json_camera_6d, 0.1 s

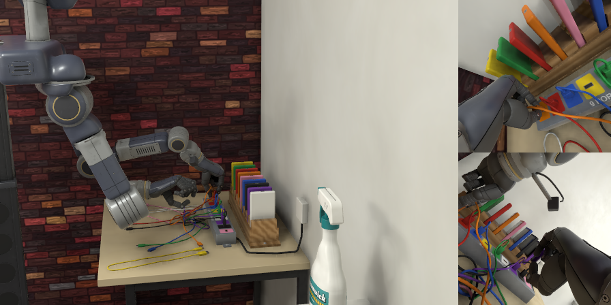R -111 150 1898, 80 60 5, 60 -80 2, 4, tips 17 33 106, 18 61 108, 6 43 74, -10 40 66, -22 39 60. L -54 141 2094, -1 92 40, -96 10 -26, 0, tips 14 -39 124, 16 -55 125, 7 -44 72, -10 -40 64, -21 -40 58. Base. Camera 739, -1 -97 -26
{"right": {"position": [-0.111, 0.150, 1.898], "rotation": [-0.053, -0.012, 0.998, 0.601, -0.799, 0.023], "gripper": 0.004, "thumb": [0.017, 0.033, 0.106], "index": [0.018, 0.061, 0.108], "middle": [0.006, 0.043, 0.074], "ring": [-0.010, 0.040, 0.066], "little": [-0.022, 0.039, 0.060]}, "left": {"position": [-0.054, 0.141, 2.094], "rotation": [0.279, 0.383, -0.881, -0.960, 0.100, -0.260], "gripper": 0.000, "thumb": [0.014, -0.039, 0.124], "index": [0.016, -0.055, 0.125], "middle": [0.007, -0.044, 0.072], "ring": [-0.010, -0.040, 0.064], "little": [-0.021, -0.040, 0.058]}, "base": [0.000, 0.000, 0.000]}

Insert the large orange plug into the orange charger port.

{"right": {"position": [-0.110, 0.150, 1.898], "rotation": [-0.054, -0.011, 0.998, 0.602, -0.798, 0.023], "gripper": 0.004, "thumb": [0.017, 0.033, 0.106], "index": [0.018, 0.061, 0.108], "middle": [0.006, 0.044, 0.074], "ring": [-0.010, 0.040, 0.067], "little": [-0.021, 0.038, 0.060]}, "left": {"position": [-0.055, 0.153, 2.097], "rotation": [0.277, 0.355, -0.893, -0.961, 0.079, -0.267], "gripper": 0.000, "thumb": [0.019, -0.070, 0.108], "index": [0.022, -0.026, 0.109], "middle": [0.007, -0.044, 0.070], "ring": [-0.010, -0.040, 0.061], "little": [-0.021, -0.040, 0.056]}, "base": [0.000, 0.000, 0.000]}
